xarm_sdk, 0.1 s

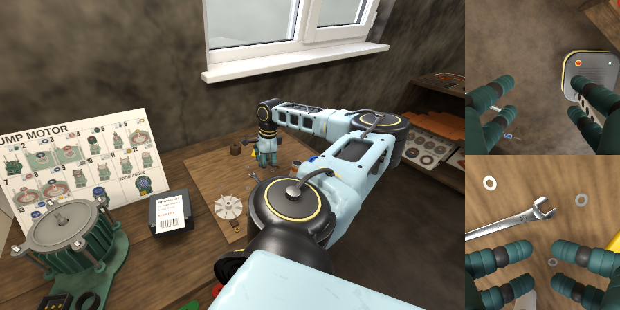R 179 -659 62, 0 1 -100, 50 -87 -1, 15, tips 19 -16 109, 19 15 109, -19 15 109, -19 -16 109. L 302 399 242, 0 0 -100, 0 -100 0, 56, tips 19 36 131, 19 -36 131, -19 -37 131, -19 36 131. Base. Head -69 39. Camera 81 -81 571, 28 -73 -63, -93 -36 0
right.set_servo_cartesian([178.6, -658.6, 62.4, -179.5, -0.3, 29.7])
right.set_gripper_position(111)
right.move_thumb(18.5, -15.6, 109.1)
right.move_index(18.6, 15.2, 108.7)
right.move_middle(-18.6, 15.5, 108.9)
right.move_ring(-18.6, -15.5, 108.7)
left.set_servo_cartesian([302.4, 399.3, 241.7, 179.8, -0.2, 0.1])
left.set_gripper_position(428)
left.move_thumb(18.8, 36.0, 131.0)
left.move_index(18.6, -36.4, 130.9)
left.move_middle(-18.6, -36.5, 130.9)
left.move_ring(-18.6, 36.3, 131.0)
base.move(0.0, 0.0, 0.0)
head.move(-68.9, 38.8)

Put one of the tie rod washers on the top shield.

right.set_servo_cartesian([159.0, -685.1, 53.8, -179.6, -0.2, 30.1])
right.set_gripper_position(112)
right.move_thumb(18.5, -15.8, 109.2)
right.move_index(18.6, 15.5, 108.9)
right.move_middle(-18.6, 15.5, 108.7)
right.move_ring(-18.6, -15.8, 108.8)
left.set_servo_cartesian([302.6, 399.4, 241.6, 179.8, -0.2, 0.1])
left.set_gripper_position(427)
left.move_thumb(18.8, 36.2, 131.0)
left.move_index(18.6, -36.6, 130.9)
left.move_middle(-18.6, -36.7, 130.9)
left.move_ring(-18.6, 36.1, 131.0)
base.move(0.0, -0.1, 0.0)
